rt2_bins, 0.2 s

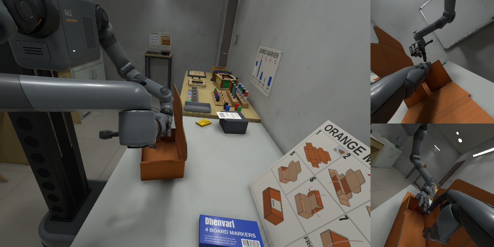R 437 -230 929, 8 42 -91, 8 90 42, 25, tips 17 18 124, 26 75 125, 6 44 74, -13 40 66. L 418 -64 804, -7 -60 -80, -13 80 -58, 27, tips 54 -104 74, 33 -142 97, 6 -153 101, -22 -145 97. Base. Camera 519 -720 1249, 1 88 -47, 100 3 8

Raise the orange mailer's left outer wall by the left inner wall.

0 130 150 128 145 131 103 188 128 128 128 128 128 128 128 128 128 128 128 128 128 128 128 128 128 128 184 128 128 128 128 128 128 128 128 128 128 129 128 128 128 128
